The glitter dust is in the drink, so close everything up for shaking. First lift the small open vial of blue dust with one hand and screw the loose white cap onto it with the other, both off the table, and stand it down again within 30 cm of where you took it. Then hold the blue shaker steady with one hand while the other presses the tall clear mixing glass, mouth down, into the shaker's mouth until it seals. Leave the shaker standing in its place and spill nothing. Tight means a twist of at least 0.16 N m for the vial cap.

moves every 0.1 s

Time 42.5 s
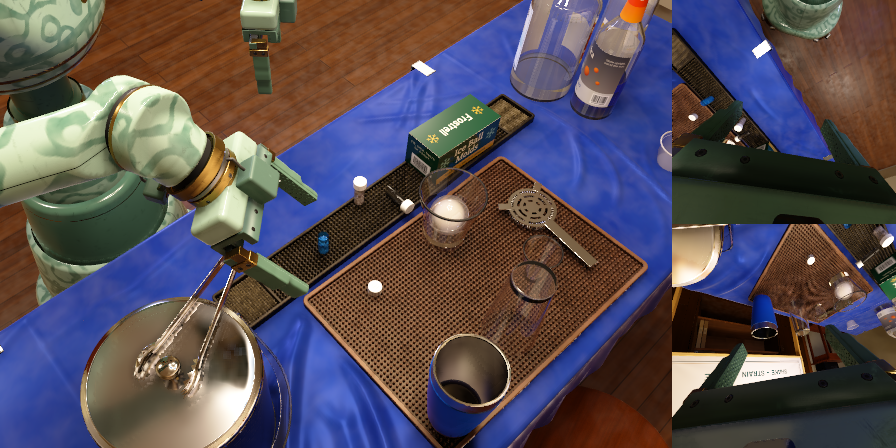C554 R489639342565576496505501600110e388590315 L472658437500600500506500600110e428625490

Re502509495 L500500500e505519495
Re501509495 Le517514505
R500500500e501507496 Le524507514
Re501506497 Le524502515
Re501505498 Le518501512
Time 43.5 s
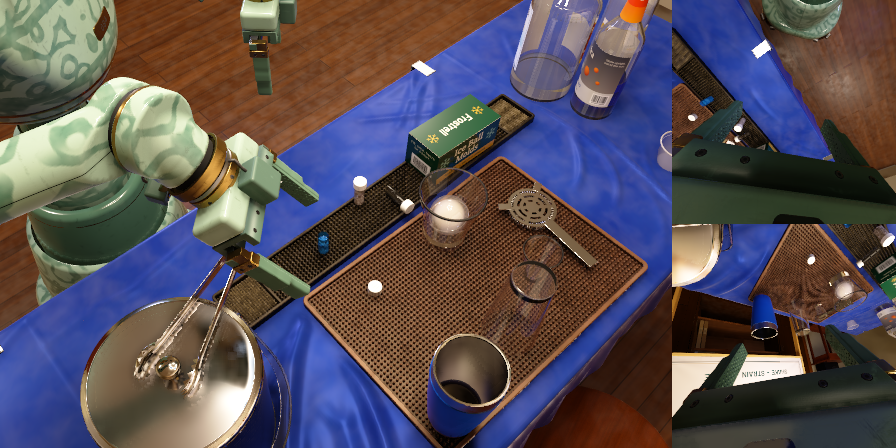C554 R490639342565576496505501600110e389596312 L472659437500600501506499600110e442631496

hold
hold
hold
hold
Re500501499 Le504500502
hold
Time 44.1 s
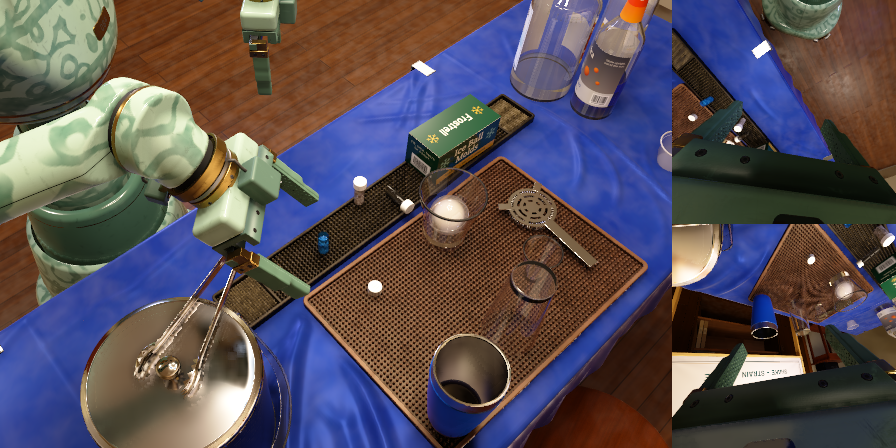C554 R489639342565576496505501600110e389596312 L472658437500600501506499600110e442631496

R500499500e500502499 Le508500504
R500498500e500502499 L500498500e509500505
Re500503498 Le512500505
Re501503498 Le512500505
Re501505498 Le514500506
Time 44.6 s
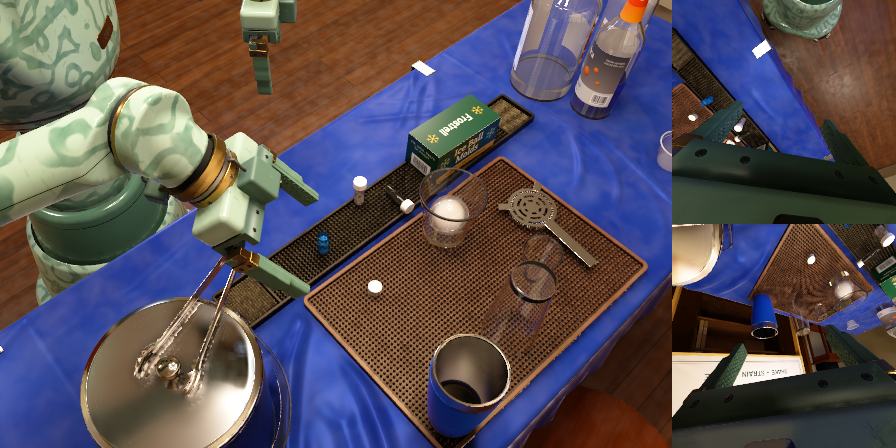C554 R489639342565576496505501600110e389597312 L472658437500600501506499600110e447631498

R500499500e501505498 Le515500506
R500498500e501505498 Le516500506
Re501506498 L499499500e517500506
Re501507498 Le518499506
Re501507498 Le518499505
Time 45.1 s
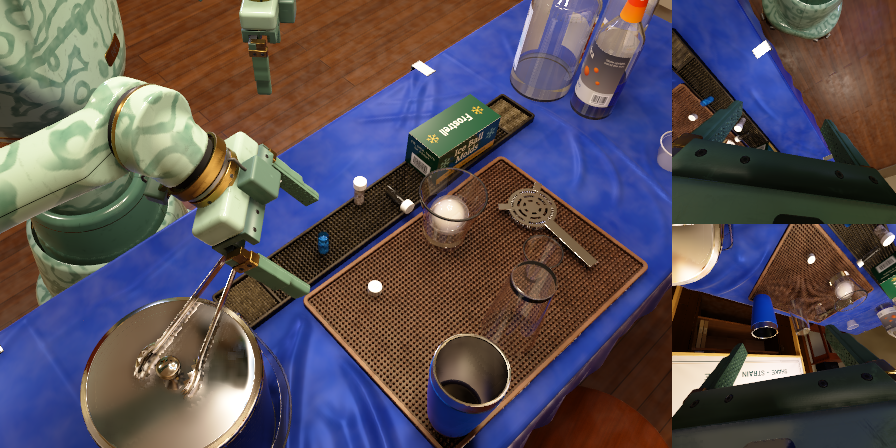C554 R489639342565576496505501600110e390600311 L472658437500600501506499600110e456631501

Re501507498 L500499500500501500500e518500504
R500499500e501508498 Le518500504
Re501509498 Le518500504
Re501509498 L499499501e517499503
R500499500e501508499 Le516499502
